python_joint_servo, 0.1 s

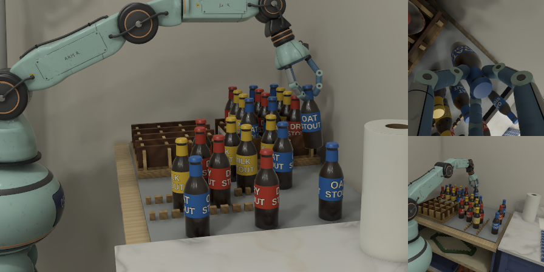R joints 1 54 33 -14 67 78, 768 -70 227, 36 -23 -90, 18 -93 31, 20, tips 0 -18 145, 15 9 145, -16 9 145. Torso joints 317. Base. Camera 225 -1505 511, 17 95 -25, 98 -18 -3
arm.servo_j([0.017, 0.943, 0.583, -0.246, 1.166, 1.367])
arm.gripper.move(0.020)
arm.move_thumb(0.000, -0.018, 0.145)
arm.move_index(0.015, 0.009, 0.145)
arm.move_middle(-0.016, 0.009, 0.145)
torso.move(0.317)
base.move(0.000, 0.000, 0.000)

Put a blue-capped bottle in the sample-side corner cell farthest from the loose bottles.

arm.servo_j([0.002, 0.877, 0.546, -0.242, 1.258, 1.350])
arm.gripper.move(0.019)
arm.move_thumb(0.000, 0.010, 0.126)
arm.move_index(-0.018, -0.011, 0.117)
arm.move_middle(0.019, -0.010, 0.115)
